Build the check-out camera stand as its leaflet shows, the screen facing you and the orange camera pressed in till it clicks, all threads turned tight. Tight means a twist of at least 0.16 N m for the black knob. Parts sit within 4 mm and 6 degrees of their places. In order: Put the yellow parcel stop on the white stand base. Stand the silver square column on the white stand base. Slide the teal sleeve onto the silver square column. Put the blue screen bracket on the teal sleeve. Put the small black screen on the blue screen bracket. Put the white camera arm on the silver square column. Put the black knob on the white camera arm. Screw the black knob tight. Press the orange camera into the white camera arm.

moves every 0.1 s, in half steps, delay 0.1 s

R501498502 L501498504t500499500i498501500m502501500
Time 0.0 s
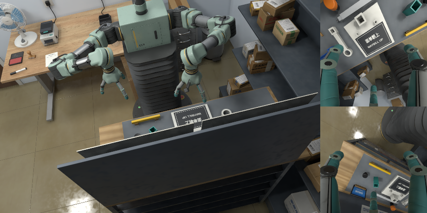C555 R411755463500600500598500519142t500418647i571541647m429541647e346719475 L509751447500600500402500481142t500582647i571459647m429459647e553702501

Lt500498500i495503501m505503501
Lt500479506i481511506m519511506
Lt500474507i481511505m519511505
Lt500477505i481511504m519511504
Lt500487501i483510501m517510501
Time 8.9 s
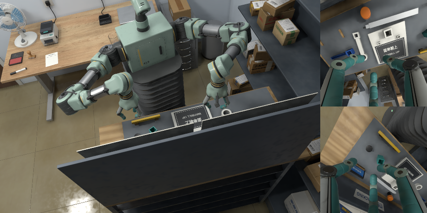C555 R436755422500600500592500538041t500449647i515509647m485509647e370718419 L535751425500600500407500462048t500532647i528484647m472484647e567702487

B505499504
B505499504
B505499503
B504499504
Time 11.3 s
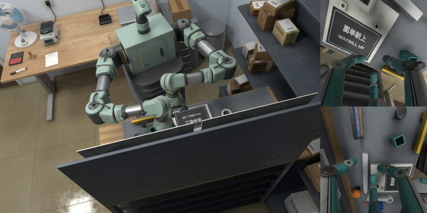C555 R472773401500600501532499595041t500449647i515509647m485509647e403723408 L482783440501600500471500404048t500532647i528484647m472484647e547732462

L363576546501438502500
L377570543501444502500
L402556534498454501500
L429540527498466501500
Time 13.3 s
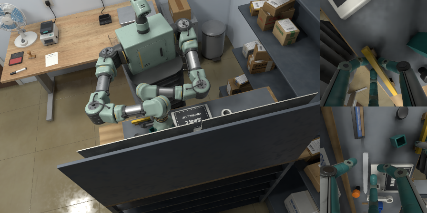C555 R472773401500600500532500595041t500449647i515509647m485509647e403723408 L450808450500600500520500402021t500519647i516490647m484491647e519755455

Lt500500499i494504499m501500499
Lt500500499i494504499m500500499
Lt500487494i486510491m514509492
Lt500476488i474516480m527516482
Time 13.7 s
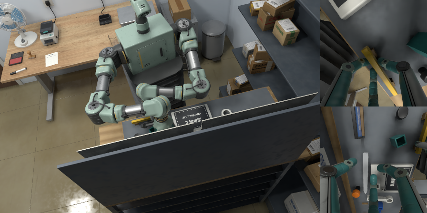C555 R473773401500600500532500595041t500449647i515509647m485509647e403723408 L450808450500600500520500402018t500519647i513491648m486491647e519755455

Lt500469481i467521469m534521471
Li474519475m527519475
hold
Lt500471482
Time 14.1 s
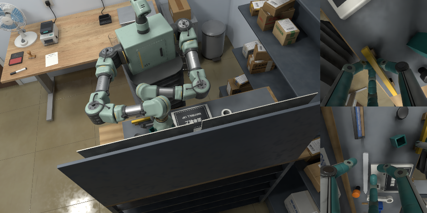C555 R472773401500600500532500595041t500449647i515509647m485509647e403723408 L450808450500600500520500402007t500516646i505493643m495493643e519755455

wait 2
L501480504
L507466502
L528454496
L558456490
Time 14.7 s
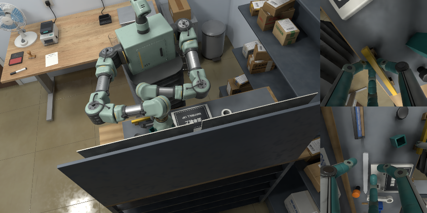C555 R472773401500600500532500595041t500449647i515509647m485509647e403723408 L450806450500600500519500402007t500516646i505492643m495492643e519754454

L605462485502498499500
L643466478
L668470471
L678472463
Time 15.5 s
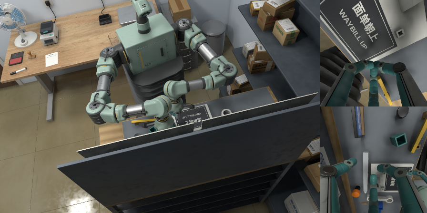C555 R473773401500600500532500595041t500449647i515509647m485508647e403723408 L489797441499600501520501402000t500508643i505497643m494497643e554743466

Lt500497501i497501501m502501501e514496510
Lt500495500i496502500m504502500
Lt500494500i496502500m504502500
Lt500493497i491505495m509505495
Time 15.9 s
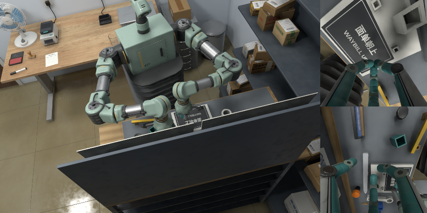C555 R473773401500600500532500595041t500449647i515509647m485509647e403723408 L497796438500600501520501402001t500509647i507496647m493496647e559742470

Rt500502500i505503500m495503500 Lt500495497i493504496m507504496
R489502512502498499500t500510500i511506500m489506499 L501496502t500498498i497502497m503502497
R477508525504494501500t500512500 Lt500506499i505497499m495497499
R454518546507490502500t500512500m493504500 L503496501500498500500t500513499i512493499m488493499
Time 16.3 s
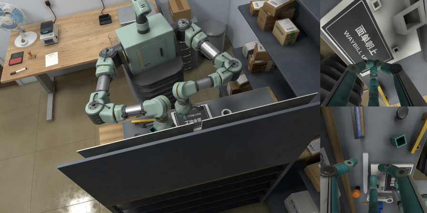C555 R472773401500600500531500595045t500452647i519511647m481511647e403723408 L497796438500600501520501402000t500508647i506496647m493497647e559742470

R436528565512484504500t500512500 Lt500514500i513493500m487492500
R418536582515480505500t500503499i495497498m505498498 L503498503500496500500
R407542592518478504500t500499500i500500499m500501500 L506498504500494500500
R401546598520476504500t500503499i497499499m502499499 L516498503500486500500
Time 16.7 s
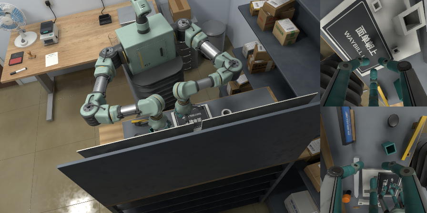C555 R462778412498600506523494597043t500466646i524514646m477514646e391728408 L497796438500600501521501402028t500522647i519489647m481489646e559742470

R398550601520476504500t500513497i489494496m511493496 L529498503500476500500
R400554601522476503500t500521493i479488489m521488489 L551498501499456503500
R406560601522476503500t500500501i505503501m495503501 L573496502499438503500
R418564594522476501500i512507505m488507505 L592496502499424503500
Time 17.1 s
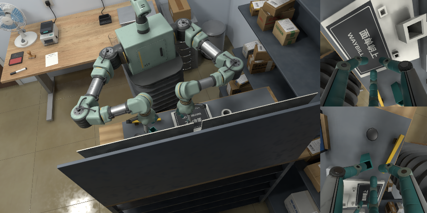C555 R447786426495599515512485598020t500477643i514508642m486508642e381733410 L501796438500600501532501405030t500523647i520489647m480488647e562743472

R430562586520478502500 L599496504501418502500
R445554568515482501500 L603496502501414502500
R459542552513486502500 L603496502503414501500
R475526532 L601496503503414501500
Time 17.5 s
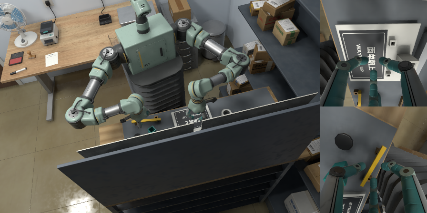C555 R434797441492596526499474596043t500470646i525515647m475515647e369743415 L518796438498600500574502432030t500523647i520489647m480488647e573746484

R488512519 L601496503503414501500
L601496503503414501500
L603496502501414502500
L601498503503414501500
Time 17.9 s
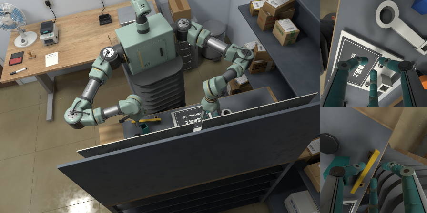C555 R432800444491595529496471596043t500470646i525515647m474515647e368744416 L532795438497600500595503469030t500523647i520489647m480488647e578747492

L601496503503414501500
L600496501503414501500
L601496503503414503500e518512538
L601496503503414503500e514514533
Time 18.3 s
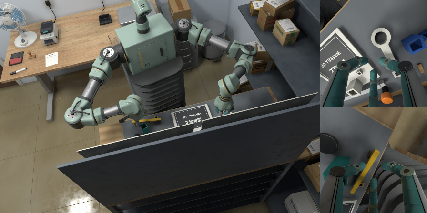C555 R432800444491595529496471596043t500470646i525515647m474515647e368744416 L548795438496600500599504517030t500523647i520489647m480488647e583749500

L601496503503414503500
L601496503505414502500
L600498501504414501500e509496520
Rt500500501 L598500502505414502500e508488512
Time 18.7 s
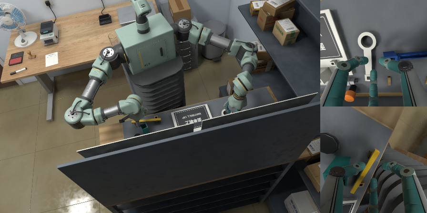C555 R432800444491595528496471596043t500470646i525515647m474515647e368744416 L567795438494600499575505565030t500523647i520489647m480488647e586750506

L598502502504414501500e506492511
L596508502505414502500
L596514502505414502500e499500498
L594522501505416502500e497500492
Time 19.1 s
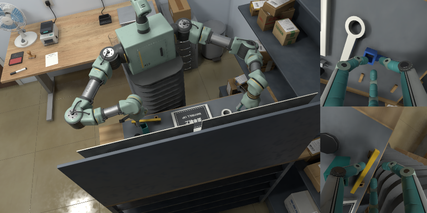C555 R432800444491595528496471596043t500470647i525515647m474515647e368744416 L583796438493600499536504593030t500523647i520489647m480488647e587749508

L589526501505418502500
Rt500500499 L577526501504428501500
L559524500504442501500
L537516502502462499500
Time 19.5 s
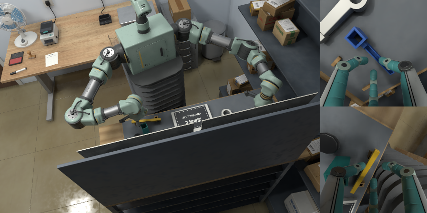C555 R432800444491595528496471596043t500470647i525515647m474515647e368744416 L596800438491600499497501600030t500523647i520489647m480488647e587749507

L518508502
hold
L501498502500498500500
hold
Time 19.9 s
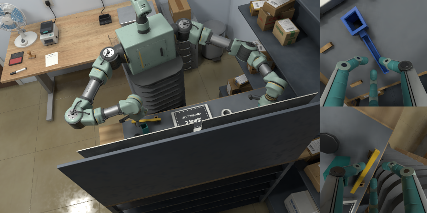C555 R432800444491595528496471596043t500470646i525515647m474515647e368744416 L601803438491600498480500598030t500523647i520489647m480488647e586751507

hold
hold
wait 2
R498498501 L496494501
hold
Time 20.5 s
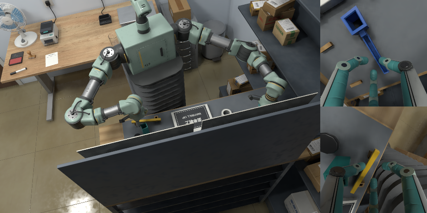C555 R432800444491595528496471596043t500470646i525515647m474515647e368744416 L601803437491600499480500598030t500523647i520489647m480488647e586750506

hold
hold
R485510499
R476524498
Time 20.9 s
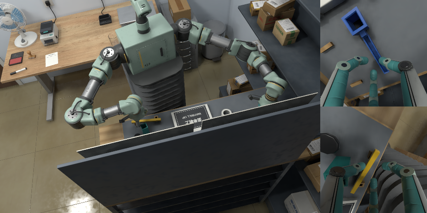C555 R432800444491595529496471596043t500470646i525515647m474515647e368744416 L601802437491600499480500598030t500523647i520489647m480488647e586750506

R474536498
R481538500499498498500
R488526502
L498498501
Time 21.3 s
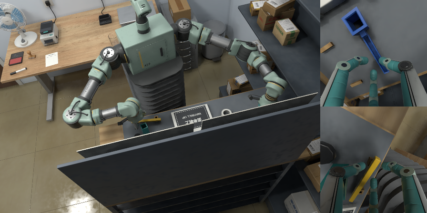C555 R428806443491595528496471596043t500470646i525515647m474515647e364746418 L600802437491600499480500598030t500523647i520489647m480488647e586750506

R498502501
hold
hold
Rt500504500i496497500m504498500
Ri495497500m505497500
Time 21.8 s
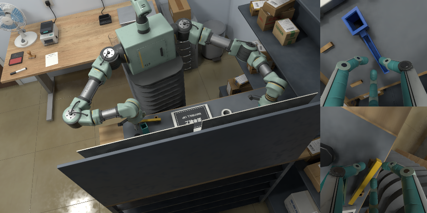C555 R428806443491596528495471596043t500470646i525515647m475515647e363747418 L601802437491600499480500598030t500523647i520489647m480488647e586750506

Rt500504501
Rt500504501i495497500m505497500
Rt500505500i495497500m505497500
Rt500506500i495497500m505497500
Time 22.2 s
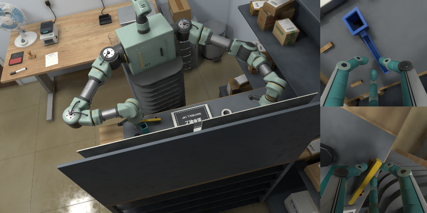C555 R428806443491596528495471596029t500477647i519511647m481511647e363747418 L600802437491600499480500598030t500523647i520489647m480488647e586750506

Rt500506500i495497500m505497500
Rt500506500i495497500m505497500
Rt500506499i494497499m505497499
Rt500501499i494496499m500499499
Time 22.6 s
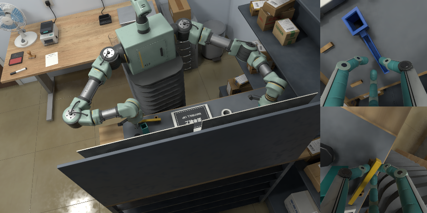C555 R428806443491596528495471596019t500482647i515509648m485509648e364747418 L600802437491600499480500598030t500523647i520489647m480488647e586750506

Ri494496499
Ri494495499
Ri494495499
Ri494495499
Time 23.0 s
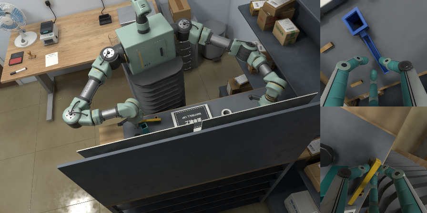C555 R428806443491595528495471596017t500481647i511508648m485509647e364747418 L600802437491600499480500598030t500523647i520489647m480488647e586750506

Ri493494498
Rt500512495i485489490m513492493
Rt500522488i473482477m526485482
Rt500530481i467477466m532481473
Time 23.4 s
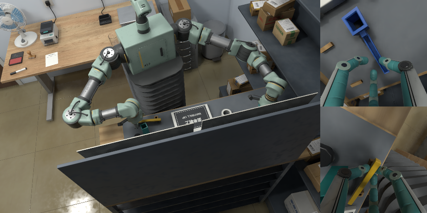C555 R428806443491595528495471596008t500482647i503507646m491507644e364747418 L600802437491600499480500598030t500523647i520489647m480488647e586750506

Ri472478471m525483478
Rt500529482m526482477
Ri473478472
Ri473477472
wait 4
Rt500529482i474477473
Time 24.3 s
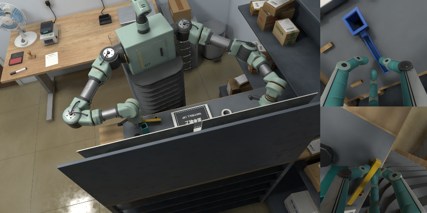C555 R428806443491595528495471596007t500483646i503507645m493507643e364747418 L600802437491600499480500598030t500523647i520489647m480488647e586750506

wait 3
Rt500529481i475476473
hold
hold
R499482503
R501466502
R501450504i476475473
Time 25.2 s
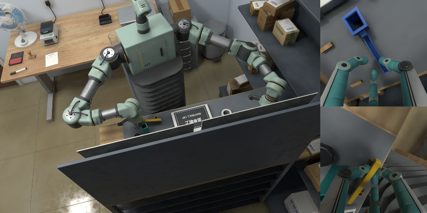C555 R428805443491596528495471596006t500483646i503506645m493507643e364747418 L600802437491600499480500598030t500523647i520489647m480488647e586750506

R508442506
R531438510495498498500
R562436512492496496500
R599446504487494494500
